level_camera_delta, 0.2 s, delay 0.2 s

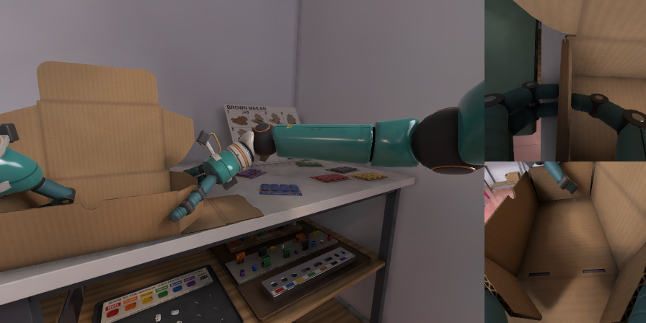R -137 141 366, -80 46 -38, -40 6 91, 126, tips 0 -89 137, 12 85 140, -12 83 141. L -337 145 313, -24 76 60, 92 -2 39, 9, tips 0 13 128, 12 -13 129, -12 -13 129. Base. Camera 955, 0 18 98, 100 0 0

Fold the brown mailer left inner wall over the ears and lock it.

R499500500500500500500t500502501i500498501m500500500 L498524498497499505491t500495497i500504500m500504499 B500500500
